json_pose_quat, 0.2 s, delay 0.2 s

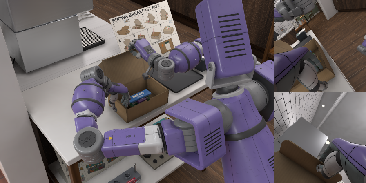R 613 35 1112, 87 0 -49, 49 0 87, 0, tips 15 43 121, 18 54 123, 4 54 126, -13 55 122. L 478 193 953, 1 -1 -100, 0 100 -1, 36, tips 15 -21 124, 21 -72 125, 4 -73 125, -12 -73 121. Base. Camera -370 709 1783, 65 -46 -60, -59 -81 -2
{"right": {"position": [0.613, 0.035, 1.112], "rotation": [0.358, 0.609, 0.611, 0.357], "gripper": 0.000, "thumb": [0.015, 0.043, 0.121], "index": [0.018, 0.054, 0.123], "middle": [0.004, 0.054, 0.126], "ring": [-0.013, 0.055, 0.122]}, "left": {"position": [0.478, 0.193, 0.953], "rotation": [0.005, -0.001, 1.000, -0.006], "gripper": 0.036, "thumb": [0.015, -0.021, 0.124], "index": [0.021, -0.072, 0.125], "middle": [0.004, -0.073, 0.125], "ring": [-0.012, -0.073, 0.121]}, "base": [0.000, 0.000, 0.000]}

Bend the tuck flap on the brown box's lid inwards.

{"right": {"position": [0.616, 0.036, 1.083], "rotation": [0.418, 0.570, 0.570, 0.418], "thumb": [0.021, 0.075, 0.102], "index": [0.020, 0.037, 0.115], "middle": [0.005, 0.039, 0.118], "ring": [-0.012, 0.049, 0.119]}, "left": {"position": [0.478, 0.194, 0.948], "rotation": [0.000, 0.000, 1.000, 0.000], "gripper": 0.039, "index": [0.022, -0.072, 0.125], "middle": [0.004, -0.076, 0.127]}}
